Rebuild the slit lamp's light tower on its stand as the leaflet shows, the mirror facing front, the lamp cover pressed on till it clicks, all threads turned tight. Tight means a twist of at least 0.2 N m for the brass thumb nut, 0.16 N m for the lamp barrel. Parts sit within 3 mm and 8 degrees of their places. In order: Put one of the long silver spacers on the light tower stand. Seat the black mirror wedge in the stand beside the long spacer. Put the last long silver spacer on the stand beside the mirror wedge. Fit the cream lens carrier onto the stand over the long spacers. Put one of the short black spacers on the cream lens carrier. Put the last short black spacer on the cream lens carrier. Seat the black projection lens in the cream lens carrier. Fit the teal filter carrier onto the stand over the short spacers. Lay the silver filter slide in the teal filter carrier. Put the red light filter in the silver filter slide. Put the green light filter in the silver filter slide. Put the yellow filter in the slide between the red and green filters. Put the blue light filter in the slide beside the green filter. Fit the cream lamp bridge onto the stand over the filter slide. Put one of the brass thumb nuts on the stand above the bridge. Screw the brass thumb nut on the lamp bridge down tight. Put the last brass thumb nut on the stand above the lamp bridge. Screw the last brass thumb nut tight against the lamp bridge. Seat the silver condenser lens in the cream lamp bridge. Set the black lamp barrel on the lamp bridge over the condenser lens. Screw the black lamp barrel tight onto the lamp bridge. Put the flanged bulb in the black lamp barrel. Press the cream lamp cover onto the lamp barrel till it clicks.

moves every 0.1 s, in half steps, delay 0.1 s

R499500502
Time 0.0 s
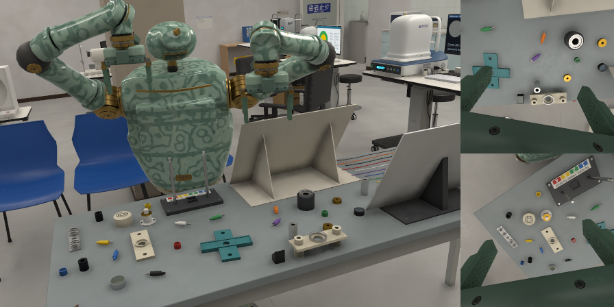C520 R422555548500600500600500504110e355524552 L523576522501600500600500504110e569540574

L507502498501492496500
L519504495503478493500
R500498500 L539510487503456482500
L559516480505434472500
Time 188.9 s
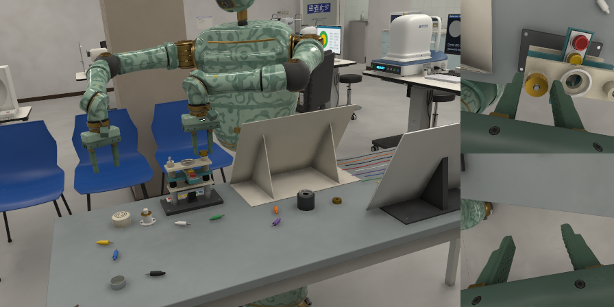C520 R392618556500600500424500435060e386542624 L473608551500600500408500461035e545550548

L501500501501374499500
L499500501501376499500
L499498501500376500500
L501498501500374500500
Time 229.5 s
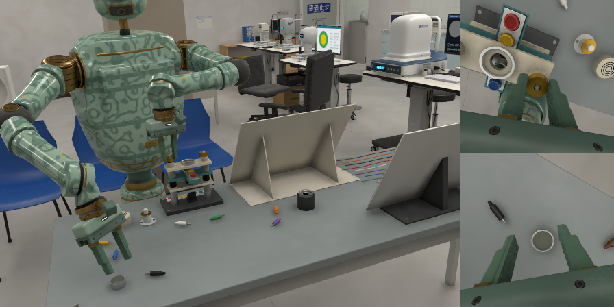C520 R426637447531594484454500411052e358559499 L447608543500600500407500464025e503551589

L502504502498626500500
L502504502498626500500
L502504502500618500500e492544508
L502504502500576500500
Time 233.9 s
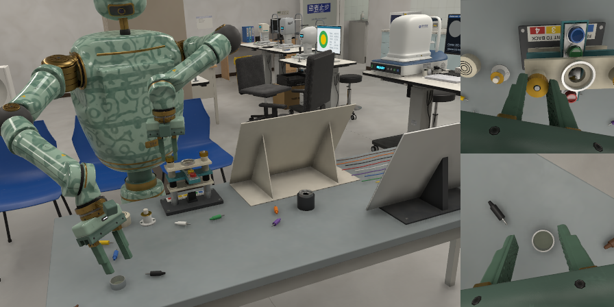C520 R426637447531594484454500411052e358559499 L447608543500600500600500496025e498525587

L500498500500626500500
L498498500498626502500
L498498502498624502500
L498498502498624502500
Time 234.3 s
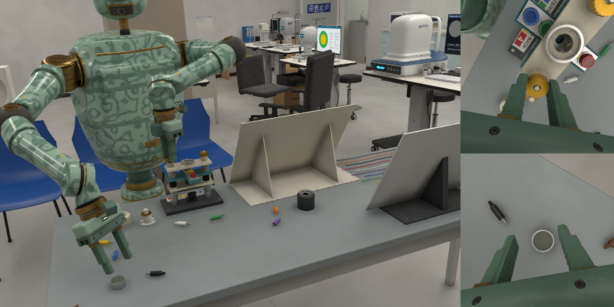C520 R426637447531594484454500411052e358559499 L448608543500600500559500419025e501535588

L498498502500624500500
L498498502498624500500
L498498502498626502500
L498498502500626502500
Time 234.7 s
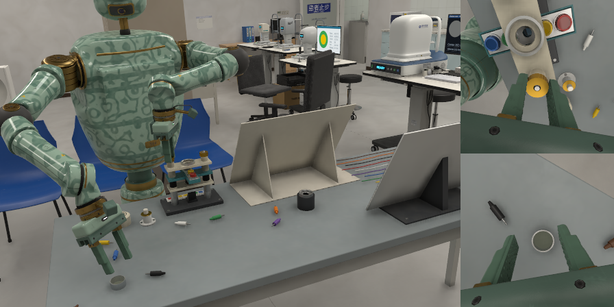C520 R426637447531594484454500411052e358559499 L448608543500600500474500403025e503543588

L498498502500624500500
L500498502498624502500
L500498502498626502500e500546508
L500498502498626502500
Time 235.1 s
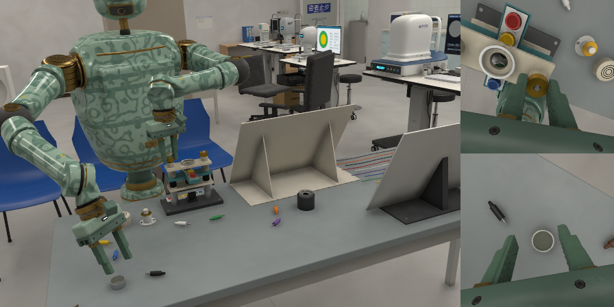C520 R426637447531594484454500411052e358559499 L448608543500600500408500460025e503551589

L500498502500624500500
L500498502500624500500
L500498502500624502500
L500498502498616502500e490540506
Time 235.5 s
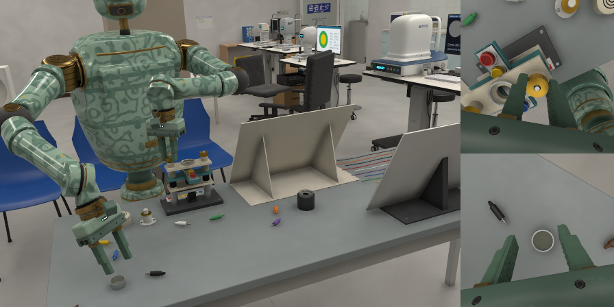C520 R426637447531594484454500411052e358559499 L447608543501600500412500548025e501559590

L502498502498576500500
L502498502500530500500
hold
hold
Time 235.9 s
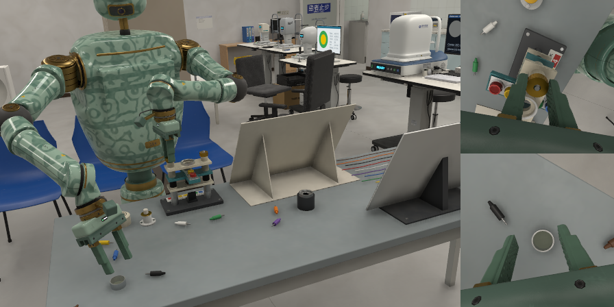C520 R426637447531594484454500411052e358559499 L447608543500600500451500587025e500565591

L502498502500500500510
hold
hold
hold
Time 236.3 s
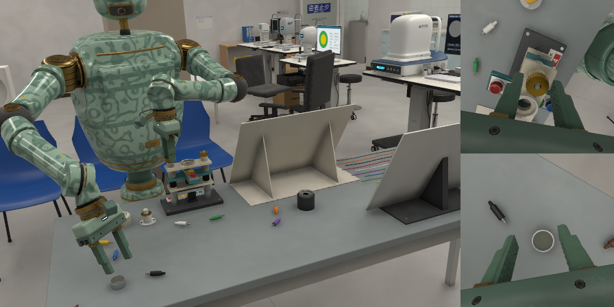C520 R426637447531594484454500411052e358559499 L448608543500600500451500587035e500565591

L498498500500490500500
L498498500500448500500
L500500502502404500500
L500500502502380500500e509466496
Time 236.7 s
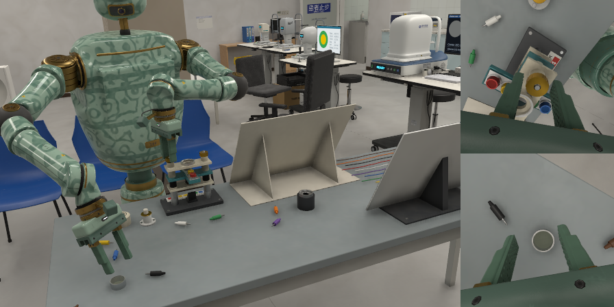C520 R426637447531594484454500411052e358559499 L447608543500600500432500573035e501563591

L500500502502376500500
L500498502500376500500
L500498500500376500500
L500498500500376500500
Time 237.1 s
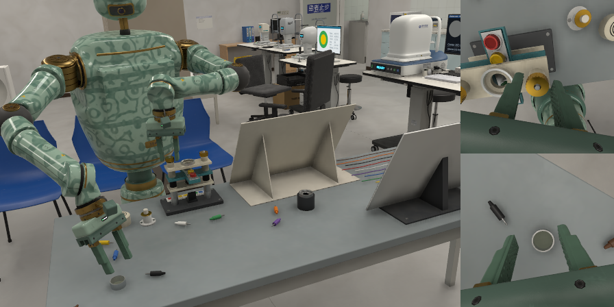C520 R426637447531594484454500411052e358559499 L447608543500600500400500493035e502555590

L500498502502374500500
L500498502502374500500e501466496
L500498502502376500500
L500498500502376500500
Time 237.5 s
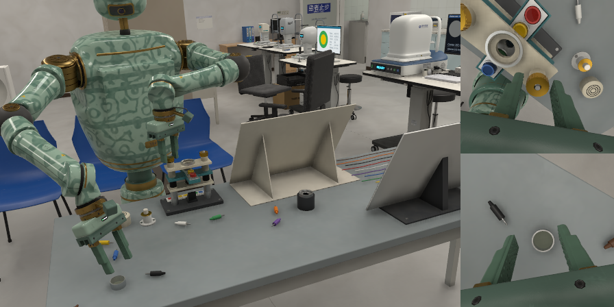C520 R426637447531594484454500411052e358559499 L448608543500600500444500417035e503547589

L500500502500376500500
L500500502500376500500
L500498502502376500500
L500498500502374500500
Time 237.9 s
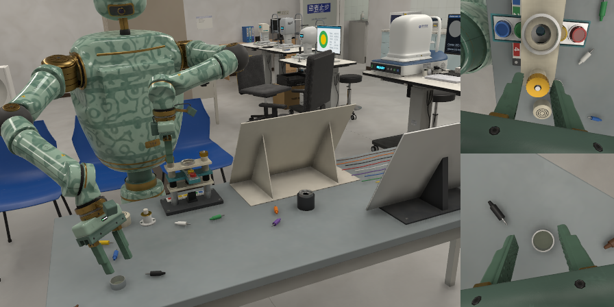C520 R426637447531594484454500411052e358559499 L448608543500600500530500404035e502539588

L498500500502376500500
L498500502502376500500
L500498502502376500500
L500498502500376500500
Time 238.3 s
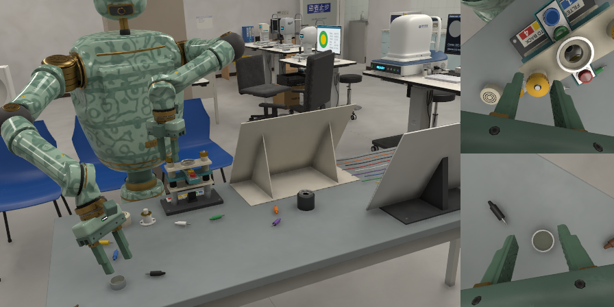C520 R426637447531594484454500411052e358559499 L447608543500600500593500464035e500530587

L500498502500376500500
L500498502502376500500
L500498500502384500465
L502500500500424500500
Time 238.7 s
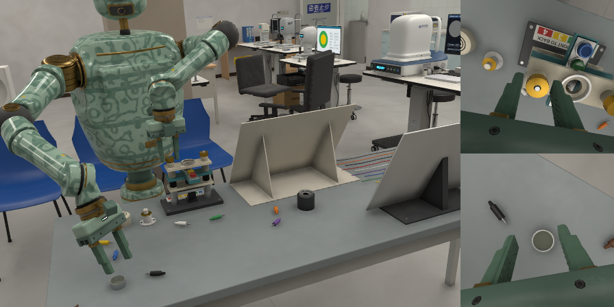C520 R426637447531594484454500411052e358559499 L447608543500600500582500558030e494519586

L500500502500470500500
hold
L500500502500508500500
L500500502500550500500
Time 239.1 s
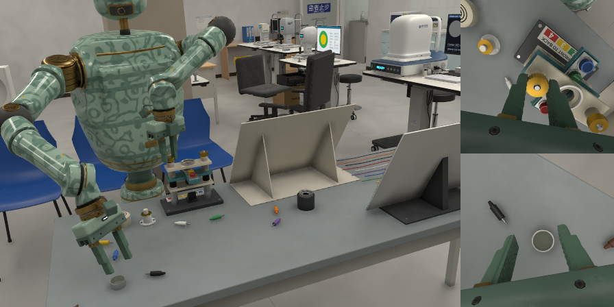C520 R426637447531594484454500411052e358559499 L447608543500600500573500568025e493517586

L500500502500596500500
L500500502500622500500
L500500502500626502500
L500500502500626502500
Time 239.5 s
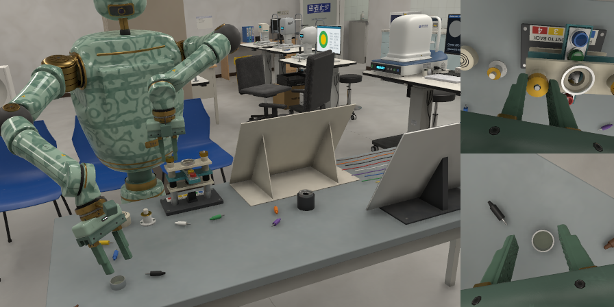C520 R426637447531594484454500411052e358559499 L447608543500600500600500507025e497523587

L500500502498626502500
L500498502498626502500
L500498502500624500500
L500498502500624500500
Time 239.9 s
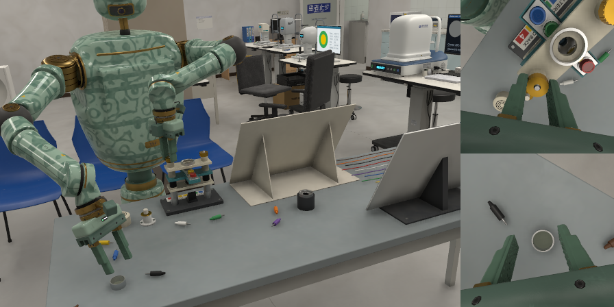C520 R426637447531594484454500411052e358559499 L447608543500600500568500426025e501533587

L500498502500624500500
L500498502500626502500
L500498502500626502500
L500498502498626502500
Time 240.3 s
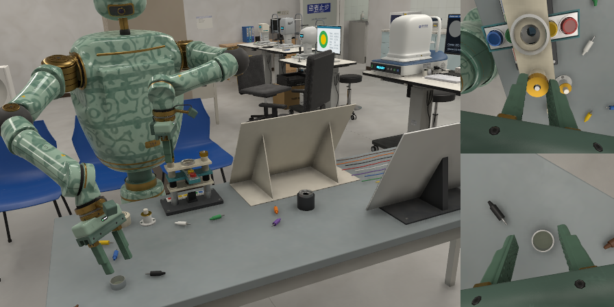C520 R426637447531594484454500411052e358559499 L448608543500600501484501401025e502542588

L500498502498624500500
L500498502498624500500
L500498502498624502500
L500498502498626502500
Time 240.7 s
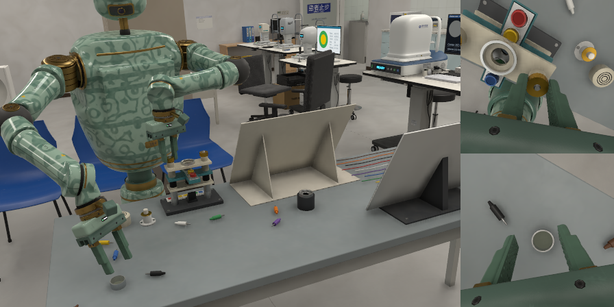C520 R426637447531594484454500411052e358559499 L447609543501600501413501451025e503549589

L500498502498626502500
L500498502498624500500
L500498502500624500500e492544506
L500498502500624500500
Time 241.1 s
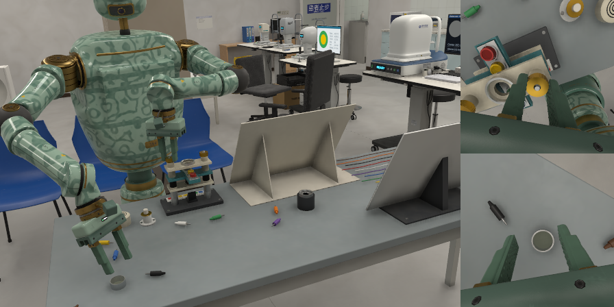C520 R426637447531594484454500411052e358559499 L447609543501600500407500537025e502557590

L500498502500618502500
L500498500500574502500
L500498500500530500500
hold
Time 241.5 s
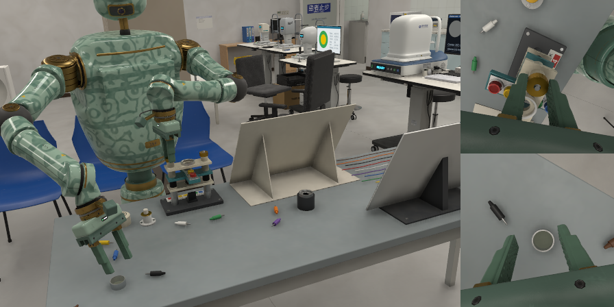C520 R426636447531594484454500411052e358559499 L447609543500600500450500587025e500565591

hold
L500498502500498500510
hold
hold
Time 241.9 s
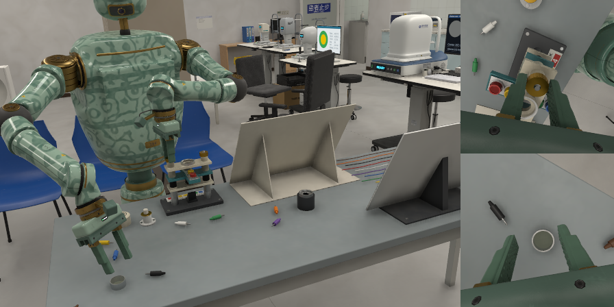C520 R426637447531594484454500411052e358559499 L447609543500600500451500587035e500565591

L500500500500500500500
L500500500500492500500
L500500502500450500500
L500498502500404500500
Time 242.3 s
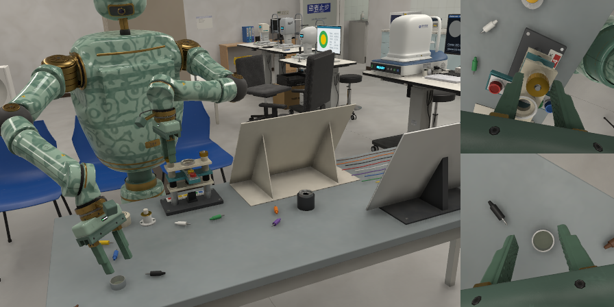C520 R426637447531594484454500411052e358559499 L447609543500600500446500584035e500564591

L500498502500380500500
L500500502500376500500e507466495
L500500502502376500500
L500500500502376500500
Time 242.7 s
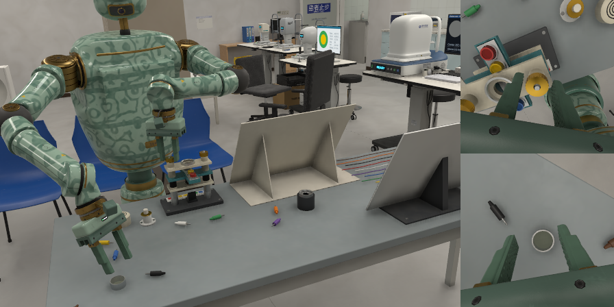C520 R426637447531594484454500411052e358559499 L447609543500600500401500515035e502557590

L500498500500374500500
L500498502500376500500
L500498502500376500500
L500498502502374500500e499466496
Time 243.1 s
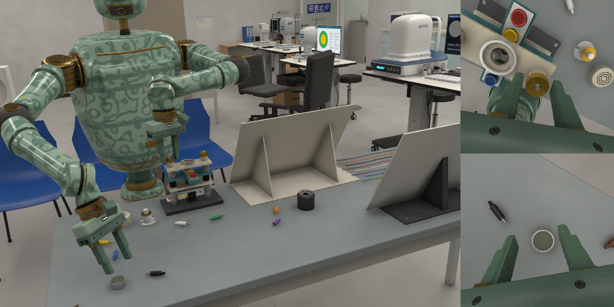C520 R426637447531594484454500411052e358559499 L447609543500600500426500432035e503549589

L500498502502374500500
L500498500502376500500
L500498500500376500500
L500498502500376500500
